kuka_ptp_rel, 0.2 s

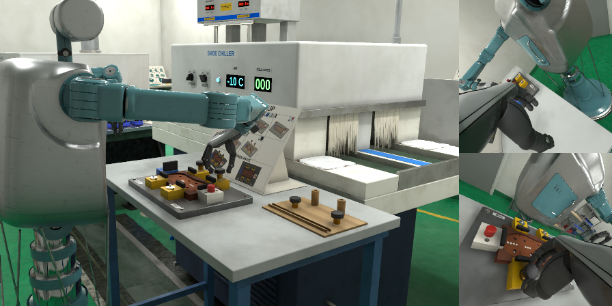R joints 92 30 -90 69 123 -95 -105, 481 -159 82, 0 1 -100, -82 58 1, 39, tips 15 20 124, 24 74 125, 6 74 126. L joints 88 90 -76 122 127 -80 -71, 315 321 153, 0 0 -100, 18 98 0, 64, tips 15 -7 124, 21 -87 126, 4 -86 125. Torso joints 291. Base. Camera -230 -1279 442, 54 81 -23, 83 -55 1

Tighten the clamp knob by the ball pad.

R: PTP_REL {A1 1.75, A2 -7.15, A3 -3.06, A4 -4.81, A5 -4.30, A6 -10.20, A7 -19.70}
R: GRIP(38.6)
L: PTP_REL {A1 0.06, A2 -0.01, A3 0.06, A4 0.05, A5 0.02, A6 -0.04, A7 0.11}
L: GRIP(64.6)
